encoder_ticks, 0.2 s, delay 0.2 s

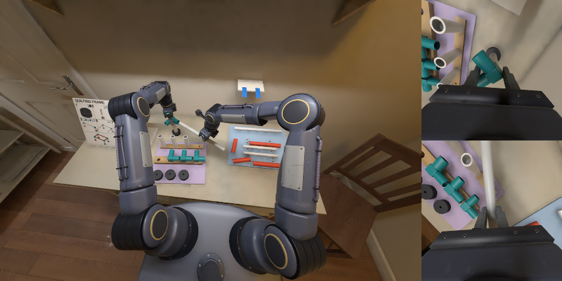R joints -15 58 23 84 -42 45 -2, 512 88 151, 13 23 -96, 87 -50 0, 20. L joints 7 58 -8 51 -14 68 101, 638 321 140, 1 -1 -100, 96 29 0, 50. Torso joints 576. Base. Camera 47 9 780, 58 7 -81, 11 -99 0
1875,2703,2304,3004,1566,2557,2020,20,2123,2713,1958,2625,1892,2817,3200,50,576,0,0,2048

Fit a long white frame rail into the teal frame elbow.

1873,2708,2302,2998,1565,2556,2022,0,2123,2712,1958,2625,1892,2816,3200,40,576,0,0,2048
